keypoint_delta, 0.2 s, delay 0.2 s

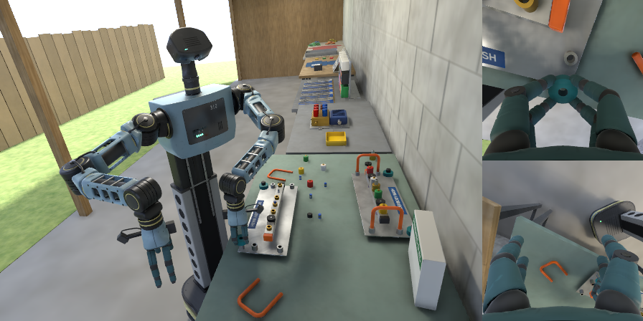R -281 577 626, 1 100 0, -26 0 97, 112, tips 18 -65 131, 19 65 131, -19 65 131, -19 -65 131. L -87 701 847, 0 100 0, 2 0 -100, 18, tips 20 17 130, 19 -17 130, -19 -16 130, -19 17 130. Base. Camera 1607, -5 43 90, 99 12 0

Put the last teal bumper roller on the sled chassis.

R500500500t500501500i500499500m500500500r500500500 L500515500500501515500501485t498490497i504519492m504516494r504482492 B500500500
